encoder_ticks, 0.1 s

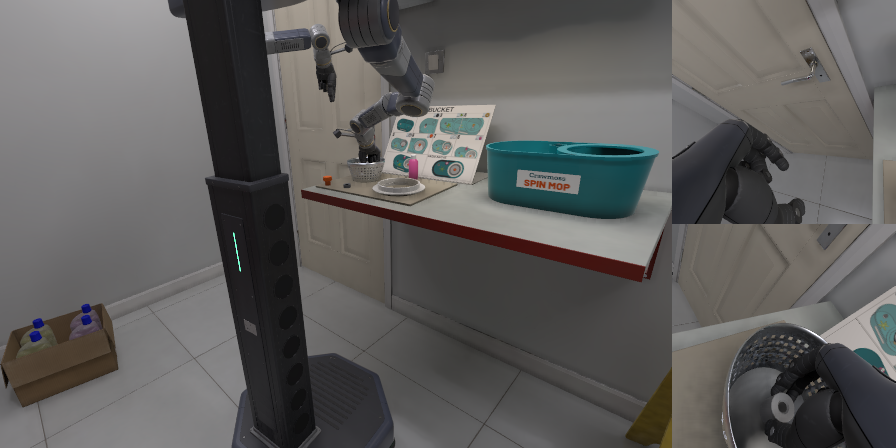R joints -10 58 -86 49 31 -47 56, 559 136 893, 1 0 -100, 92 39 0, 21, tips 15 27 124, 24 63 126, 6 62 125, -10 40 60, -21 40 54. L joints 53 97 -86 93 61 -82 74, 568 296 1182, 1 0 -100, -85 -52 0, 20, tips 15 -23 124, 15 -71 125, 6 -43 74, -10 -40 66, -21 -39 60. Torso joints 720. Base. Camera -598 -657 1203, 72 60 -35, 62 -78 -6
1935,2713,1071,2602,2401,1518,2684,21,15,27,124,24,63,126,6,62,125,-10,40,60,-21,40,54,2648,3147,1070,3107,2744,1114,2886,20,15,-23,124,15,-71,125,6,-43,74,-10,-40,66,-21,-39,60,720,0,0,2048

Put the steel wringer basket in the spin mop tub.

1959,2733,1082,2657,2410,1470,2675,6,18,53,116,22,48,121,5,51,120,-10,41,57,-21,40,53,2648,3147,1070,3108,2744,1113,2887,20,16,-23,124,15,-71,125,6,-43,73,-10,-40,66,-22,-39,59,720,0,0,2048
